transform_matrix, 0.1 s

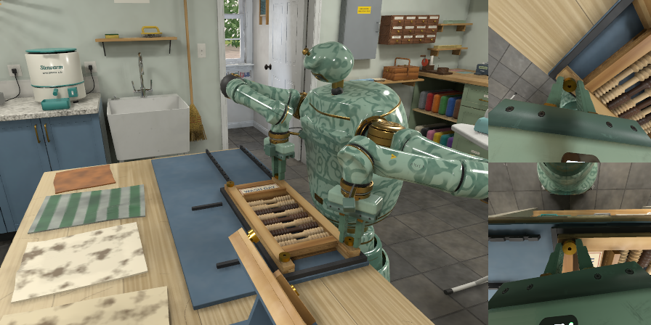R 329 12 938, -1 0 -100, -22 98 0, 25. L 329 426 939, 0 0 -100, 54 -84 0, 25. Base. Camera 793 1029 1420, -30 -88 -37, -95 32 -1
right matrix: -0.976 -0.216 -0.006 0.329 -0.216 0.976 0.004 0.012 0.005 0.005 -1.000 0.938; gripper: 0.025
left matrix: 0.843 0.538 0.002 0.329 0.538 -0.843 -0.002 0.426 0.001 0.003 -1.000 0.939; gripper: 0.025
base: 0.000 0.000 0.000

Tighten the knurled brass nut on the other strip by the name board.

right matrix: -0.972 0.235 -0.005 0.330 0.235 0.972 0.006 0.012 0.006 0.005 -1.000 0.938; gripper: 0.000
left matrix: 0.993 0.122 0.004 0.329 0.122 -0.992 -0.011 0.426 0.003 0.012 -1.000 0.939; gripper: 0.000
